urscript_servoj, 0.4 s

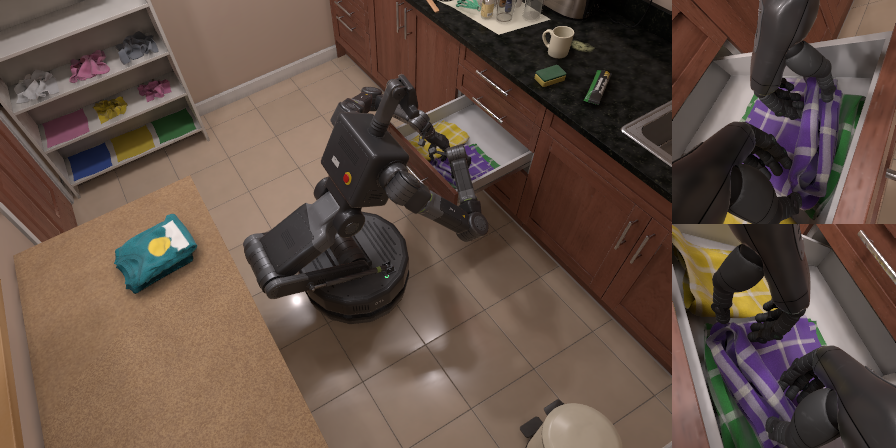R joints 72 30 -58 119 40 -83 29, 519 -36 536, -7 -5 -100, 76 64 -9, 28, tips 15 25 124, 21 69 126, 4 68 125, -12 69 122, -27 70 109. L joints 83 41 -71 126 43 -78 45, 500 72 543, -8 5 -100, -82 56 9, 28, tips 15 -26 125, 21 -68 125, 4 -68 125, -13 -69 122, -28 -71 109. Torso joints 20. Base. Camera -450 -1237 2229, 19 58 -80, 89 -44 -11
servoj([1.2514, 0.5152, -1.0063, 2.0803, 0.6938, -1.4564, 0.5124]) # right
rq_move(180) # right
set_thumb([0.015, 0.025, 0.124]) # right
set_index([0.021, 0.069, 0.126]) # right
set_middle([0.004, 0.068, 0.125]) # right
set_ring([-0.012, 0.069, 0.122]) # right
set_little([-0.027, 0.070, 0.109]) # right
servoj([1.4432, 0.7104, -1.2390, 2.2063, 0.7487, -1.3562, 0.7783]) # left
rq_move(182) # left
set_thumb([0.015, -0.026, 0.125]) # left
set_index([0.021, -0.068, 0.125]) # left
set_middle([0.004, -0.068, 0.125]) # left
set_ring([-0.013, -0.069, 0.122]) # left
set_little([-0.028, -0.071, 0.109]) # left
set_torso([0.020])
set_base([0.000, 0.000, 0.0000])

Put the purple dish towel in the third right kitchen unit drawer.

servoj([1.3319, 0.4954, -0.9543, 2.1061, 0.7810, -1.5537, 0.5261]) # right
set_thumb([0.015, 0.026, 0.124]) # right
set_index([0.021, 0.068, 0.126]) # right
set_ring([-0.012, 0.068, 0.122]) # right
set_little([-0.027, 0.071, 0.109]) # right
servoj([1.5256, 0.7031, -1.1719, 2.2294, 0.8678, -1.4375, 0.7736]) # left
rq_move(181) # left
set_ring([-0.013, -0.068, 0.122]) # left
set_little([-0.028, -0.070, 0.109]) # left
set_base([0.000, 0.000, 0.0001])
